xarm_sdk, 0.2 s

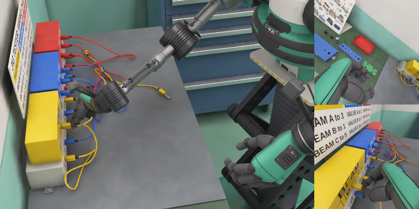R 635 -184 118, 53 -15 -83, -26 -97 1, 0, tips 14 40 125, 16 55 127, 6 44 68, -10 41 60, -22 40 55. L 420 305 319, 14 -81 -56, -82 -42 40, 25, tips 15 -26 124, 21 -67 126, 4 -67 125, -12 -68 122, -27 -69 109. Base. Camera 805 795 939, -32 -71 -62, -90 43 -3
right.set_servo_cartesian([635.3, -183.8, 117.5, 179.6, -33.6, -14.5])
right.set_gripper_position(0)
right.move_thumb(14.5, 39.7, 124.9)
right.move_index(16.1, 54.9, 126.5)
right.move_middle(6.1, 44.3, 67.7)
right.move_ring(-10.4, 41.0, 60.2)
right.move_little(-21.7, 40.2, 54.6)
left.set_servo_cartesian([419.8, 304.7, 319.0, 144.8, -46.3, -35.7])
left.set_gripper_position(224)
left.move_thumb(15.3, -26.4, 124.3)
left.move_index(21.0, -66.5, 125.6)
left.move_middle(4.1, -66.9, 125.4)
left.move_ring(-12.4, -67.6, 121.6)
left.move_little(-27.4, -69.4, 109.4)
base.move(0.0, 0.0, 0.0)

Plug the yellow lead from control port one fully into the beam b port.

right.set_servo_cartesian([632.9, -183.1, 118.0, 179.5, -33.3, -14.6])
right.set_gripper_position(30)
right.move_thumb(14.9, 30.5, 124.9)
right.move_index(14.6, 65.4, 126.5)
right.move_middle(6.1, 43.7, 73.3)
right.move_ring(-9.4, 39.5, 63.8)
right.move_little(-20.7, 39.2, 58.5)
left.set_servo_cartesian([421.8, 303.9, 318.0, 144.8, -46.2, -35.7])
left.set_gripper_position(227)
left.move_middle(4.1, -67.3, 125.4)
left.move_ring(-12.4, -67.5, 121.7)
left.move_little(-27.3, -69.8, 109.4)
base.move(0.4, -0.1, 0.0)
